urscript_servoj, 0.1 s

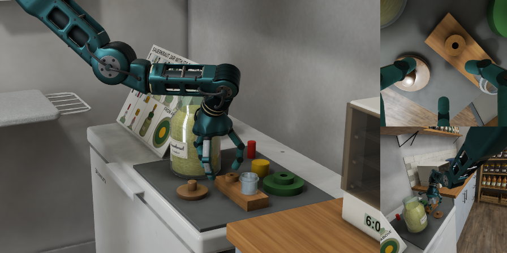R joints 24 40 50 29 -112 46, 542 -151 87, 12 -3 -99, 39 -92 8, 75, tips 0 -52 153, 37 22 153, -37 21 153. Torso joints 814. Base. Camera 108 -1529 663, 24 92 -31, 97 -26 -1
servoj([0.4259, 0.6898, 0.8784, 0.5105, -1.9524, 0.8060])
rq_move(125)
set_thumb([0.000, -0.052, 0.153])
set_index([0.037, 0.022, 0.153])
set_middle([-0.037, 0.021, 0.153])
set_torso([0.814])
set_base([0.000, 0.000, 0.0000])

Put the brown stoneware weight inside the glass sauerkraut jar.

servoj([0.4506, 0.5713, 1.0994, 0.6284, -1.9495, 1.1081])
rq_move(160)
set_thumb([0.000, -0.041, 0.153])
set_index([0.026, 0.016, 0.153])
set_middle([-0.026, 0.015, 0.153])
